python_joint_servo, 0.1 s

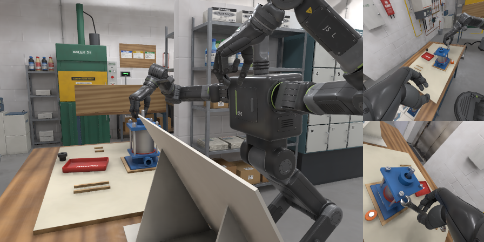R joints 85 55 -61 116 72 -79 28, 490 -193 181, 6 -3 -100, 88 47 4, 10, tips 15 33 125, 24 58 125, 6 58 125, -10 43 55, -22 42 50. L joints 109 78 -61 98 125 -95 8, 360 331 343, -22 -31 -93, -82 58 0, 14, tips 15 -32 125, 24 -62 125, 6 -61 125, -10 -40 66, -21 -39 59. Torso joints 247. Base. Camera 714 893 343, -35 -92 -16, -93 36 1
right.servo_j([1.486, 0.966, -1.060, 2.017, 1.263, -1.371, 0.496])
right.gripper.move(0.010)
right.move_thumb(0.015, 0.033, 0.125)
right.move_index(0.024, 0.058, 0.125)
right.move_middle(0.006, 0.058, 0.125)
right.move_ring(-0.010, 0.043, 0.055)
right.move_little(-0.022, 0.042, 0.050)
left.servo_j([1.896, 1.358, -1.057, 1.713, 2.179, -1.661, 0.137])
left.gripper.move(0.014)
left.move_thumb(0.015, -0.032, 0.125)
left.move_index(0.024, -0.062, 0.125)
left.move_middle(0.006, -0.061, 0.125)
left.move_ring(-0.010, -0.040, 0.066)
left.move_little(-0.021, -0.039, 0.059)
torso.move(0.247)
base.move(0.000, 0.000, 0.000)

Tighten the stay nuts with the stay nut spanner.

right.servo_j([1.485, 0.966, -1.059, 2.016, 1.264, -1.370, 0.494])
right.gripper.move(0.000)
right.move_thumb(0.015, 0.043, 0.122)
right.move_index(0.023, 0.054, 0.124)
right.move_middle(0.006, 0.054, 0.123)
right.move_ring(-0.010, 0.043, 0.056)
right.move_little(-0.021, 0.041, 0.051)
left.gripper.move(0.015)
left.move_middle(0.006, -0.062, 0.125)
